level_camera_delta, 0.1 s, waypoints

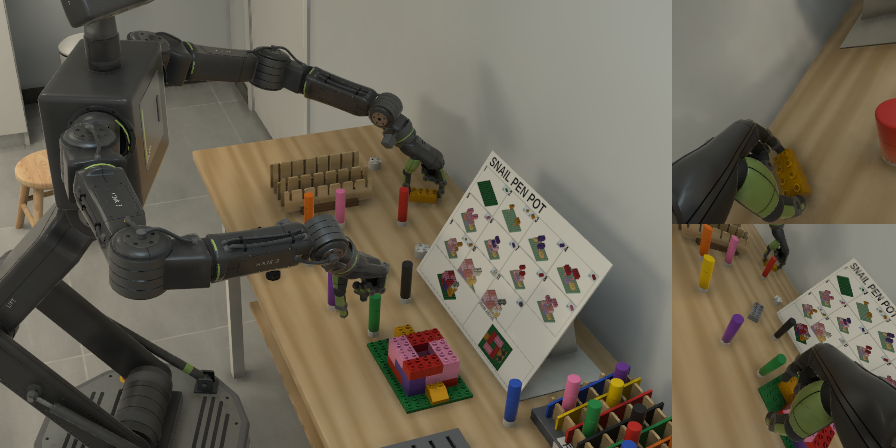R 48 1016 1317, 1 100 -1, 61 0 79, 27, tips 15 18 125, 15 76 125, 7 43 74, -10 40 66, -21 39 59. L 228 1119 1883, 0 100 -1, -99 0 15, 39, tips 15 -9 124, 14 -81 125, 7 -44 68, -10 -40 61, -21 -39 55. Base. Camera 1143, 1 54 84, 100 -2 0

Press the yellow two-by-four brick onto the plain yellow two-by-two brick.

R500500501500500500501t500500500i500500500m500501499r500501499l500500500 L500488497500499500485t501476497i503524496m500500499r500500499l500500500 B500500500
